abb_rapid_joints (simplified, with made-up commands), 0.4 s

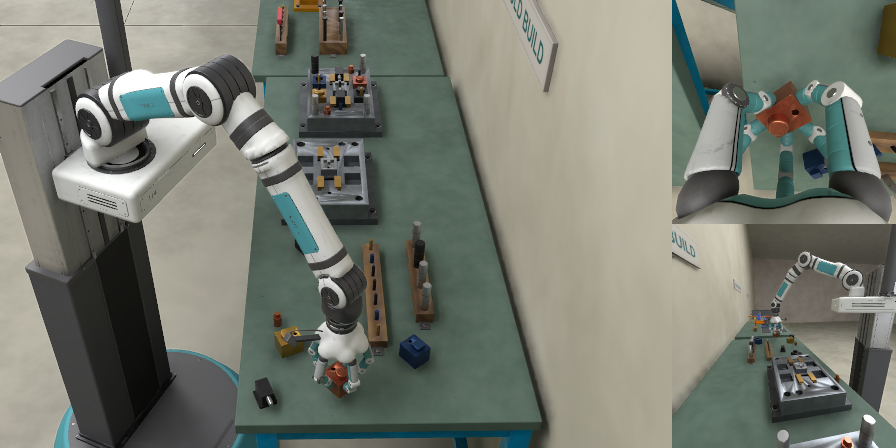R joints 13 56 88 0 36 -81, 633 -136 920, 0 0 -100, 39 92 0, 37, tips 0 -29 146, 33 -10 146, 11 23 145, -11 23 145, -27 -9 145. Torso joints 846. Base. Camera 1020 -1078 2164, -30 71 -64, 92 40 1
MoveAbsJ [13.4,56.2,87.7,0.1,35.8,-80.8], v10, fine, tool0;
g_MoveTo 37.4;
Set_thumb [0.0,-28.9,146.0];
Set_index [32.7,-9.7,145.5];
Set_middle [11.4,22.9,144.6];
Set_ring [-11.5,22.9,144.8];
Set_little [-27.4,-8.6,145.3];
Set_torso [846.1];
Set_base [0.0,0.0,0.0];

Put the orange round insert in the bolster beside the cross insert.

MoveAbsJ [8.5,44.2,97.6,0.1,37.9,-74.0], v300, fine, tool0;
g_MoveTo 22.5;
Set_thumb [0.0,1.1,127.5];
Set_index [-6.8,2.1,119.4];
Set_middle [-1.5,-12.2,120.6];
Set_ring [1.5,-11.3,120.8];
Set_little [10.5,2.8,118.3];
Set_base [-0.1,-0.2,0.0];
